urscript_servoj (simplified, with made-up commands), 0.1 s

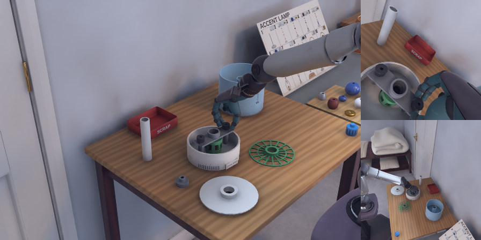R joints 0 13 -3 108 15 24 -21, 546 9 95, -1 0 -100, 99 11 -1, 28, tips 15 26 124, 24 68 125, 6 69 125, -10 40 66, -22 39 60. Torso joints 487. Base. Camera -273 967 867, 63 -59 -52, -69 -72 -2
servoj([0.0060, 0.2191, -0.0477, 1.8918, 0.2596, 0.4143, -0.3588])
rq_move(181)
set_thumb([0.015, 0.026, 0.124])
set_index([0.024, 0.068, 0.125])
set_middle([0.006, 0.069, 0.125])
set_ring([-0.010, 0.040, 0.066])
set_little([-0.022, 0.039, 0.060])
set_torso([0.487])
set_base([0.000, 0.000, 0.0000])

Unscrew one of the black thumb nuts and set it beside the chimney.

servoj([-0.3985, 0.2237, -0.3827, 1.9017, -0.2155, 0.4212, 0.4545])
rq_move(182)
set_middle([0.007, 0.068, 0.125])
set_ring([-0.010, 0.040, 0.065])
set_little([-0.021, 0.039, 0.060])
